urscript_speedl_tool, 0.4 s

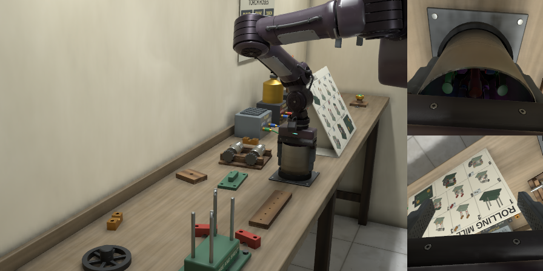R 499 155 1651, 0 100 0, -79 0 -62, 110. L 294 510 1414, 0 100 1, -88 0 47, 89. Base. Camera 554, 0 28 96, 100 -1 0

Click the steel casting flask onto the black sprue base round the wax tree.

speedl(in_tool([0.001, 0.000, 0.000, 0.00, 0.00, 0.00]), a=5) # right
rq_move(0) # right
speedl(in_tool([-0.001, 0.000, -0.007, -0.01, 0.00, 0.01]), a=5) # left
rq_move(5) # left
set_base([0.000, 0.000, 0.000])
